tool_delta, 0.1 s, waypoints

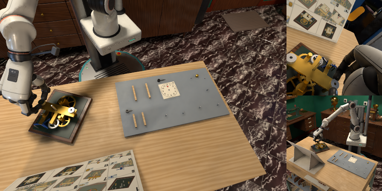R -385 591 282, 0 100 -1, -24 -1 -97, 8, tips 24 45 154, 25 85 156, 9 64 92, -14 60 82, -31 59 74. Base. Camera 661, 4 87 49, 100 -5 0

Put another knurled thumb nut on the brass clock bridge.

R500500500500499499492t500503499i501496499m500500500r500500500l501500500 B500500500
